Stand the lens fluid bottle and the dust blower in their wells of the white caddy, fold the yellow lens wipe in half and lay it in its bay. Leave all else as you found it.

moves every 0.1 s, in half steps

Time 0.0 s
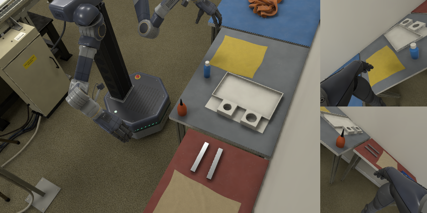C556 R425752390500600500591500457096t515488623i521606624m504606625r487607622l472604602e371749449 L534744539500600500409500542096t515512623i521394624m504394625r487393622l472396602e456741536

R499498502 L499500502
B503500497
L498498504 B511501488
B523502477
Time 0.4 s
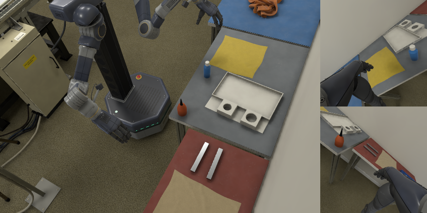C556 R423751389500600500589500455096t515488623i521606624m504606625r487607622l472604602e371749449 L536743535500600500411500545096t515512623i521394624m504394625r487393622l472396602e457741535

L504502500 B533503467
B542503458
B549503451
B553502447
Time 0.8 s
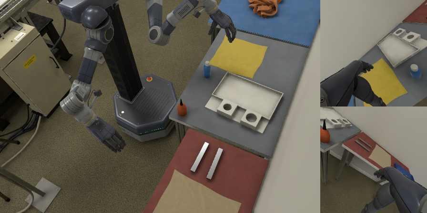C556 R419752379500600500583500444096t515488623i521606624m504606625r487607622l472604602e374749446 L550744508500600500417500556096t515512623i521394624m504394625r487393622l472396602e470741521

B554502446
B553502446
B550503449
B545503454
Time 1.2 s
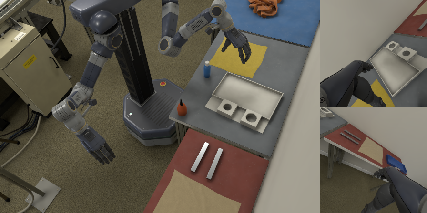C556 R410752368500600500572500431096t515488623i521606624m504606625r487607622l472604602e376749442 L560744475500600501428500569096t515512623i521394624m504394625r487393622l472396602e484741500

B537502462
B528502471
B517501482
B507501493
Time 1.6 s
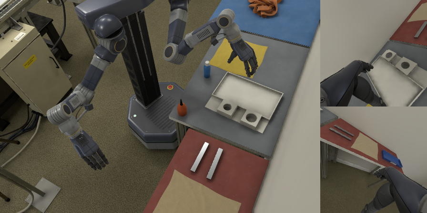C556 R405752364500600501567500426096t515488623i521606624m504606625r487607622l472604602e377749440 L563744458500600501433499574096t515512623i521394624m504394625r487393622l472396602e490741487

hold
hold
hold
hold
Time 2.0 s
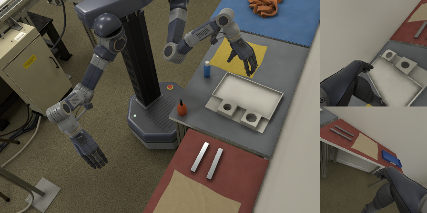C556 R405751365500600500567500426096t515488623i521606624m504606625r487607622l472604602e377749440 L563743459500600500433500574096t515512623i521394624m504394625r487393622l472396602e490741487

hold
Lr500502500
Li501500500m501500500r500520501l501508504
Li502500500r501551487l503537506
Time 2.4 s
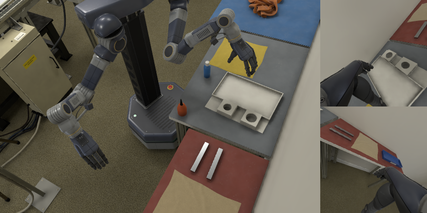C556 R405752365500600500567500426096t515488623i521606624m504606625r487607622l472604602e378749440 L563744459500600500433500574096t515512623i522395624m504394625r488406623l472401605e490741487

Li502500500m502500500r502562458l507561486
Lr502542447l506553460
Lr502515462l505527456
Ll501504474
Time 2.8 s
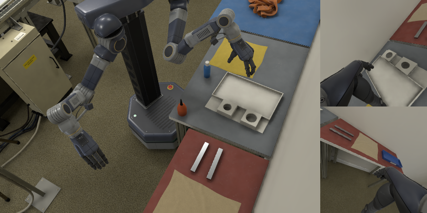C556 R405752364500600500567500426096t515488623i521606624m504606625r487607622l472604602e378749440 L563744459500600500433500574096t515512623i523394624m506394625r490460570l479462567e490741487

Ll500500491
Lr500500498
Rr500499500 Lr500500498l500500498
Ri501500500m501500500r500480501l501492504 Lr500500498l500500498
Ri502500500m502500500r501448487l503463506 Lr500500498
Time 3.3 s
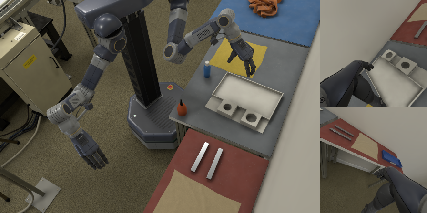C556 R405752364500600500567500426096t515488623i521606624m504606625r487601622l472603603e378749440 L563744459500600500433500574096t515512623i523394624m506394625r490460567l479461562e490741487

Ri502500500r502437457l507439486 Ll500500498
Rr502458447l506447460
Rr502486461l505473456
Rr501499487l501496474
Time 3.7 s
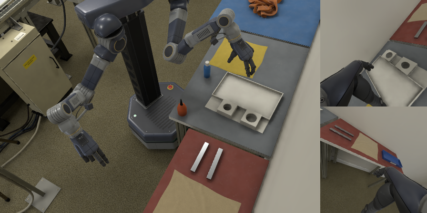C556 R405752365500600500567500426096t515488623i523606624m506606625r490540571l479538572e378749440 L563744459500600500433500574096t515512623i523394624m506394625r490460566l479461560e490741487

Rr500500498l500500491
Rr500500498
Rr500501497l500500498 L501496503
Rr500500498l500500498 L505488502497500497500
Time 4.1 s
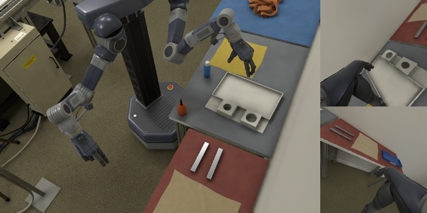C556 R405752365500600500567500426096t515488623i523606624m506606625r490540568l479538563e378749440 L563743459500600500433500574096t515512623i523394624m506394625r490460566l479461560e490740487

Rr500500498 L512478503494498495500e513504499
Rr500500499l500500498 L516468503491496491500e522506501
L521458503490496489500e528506502
L525448503487496485500e535504500
